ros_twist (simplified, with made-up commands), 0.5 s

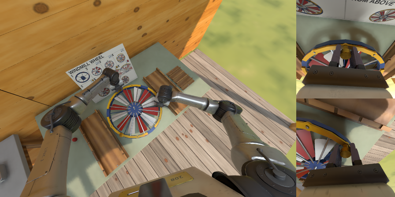R 416 -164 106, 0 0 -100, -62 -78 0, 27. L 613 110 106, 0 -1 -100, 28 -96 0, 27. Base. Head -15 69. Camera 214 -14 801, 35 -9 -93, -26 -97 0

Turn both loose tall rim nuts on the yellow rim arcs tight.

right_twist: {linear: {x: 0.000, y: 0.000, z: 0.000}, angular: {x: 0.00, y: 0.00, z: 0.00}}
right_gripper: {position: 0.019}
left_twist: {linear: {x: -0.001, y: 0.000, z: 0.000}, angular: {x: 0.00, y: 0.00, z: -0.99}}
left_gripper: {position: 0.019}
cmd_vel: {linear: {x: 0.000, y: 0.000}, angular: {z: 0.000}}
head: {pan: 0.00, tilt: 0.00}
